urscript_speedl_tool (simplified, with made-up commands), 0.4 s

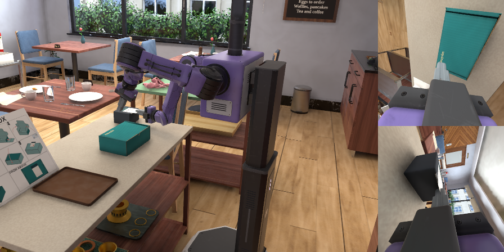R -279 644 1880, -80 5 60, -5 -100 2, 0. L -320 515 1546, -38 91 16, 84 41 -35, 0. Base. Camera 722, 1 36 93, 100 -3 0

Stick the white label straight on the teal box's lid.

right: speedl(in_tool([0.005, 0.085, -0.049, 0.00, 0.00, 0.00]), a=5)
right: rq_move(255)
left: speedl(in_tool([0.000, 0.000, 0.000, 0.00, 0.00, 0.00]), a=5)
left: rq_move(255)
set_base([0.000, 0.000, 0.000])
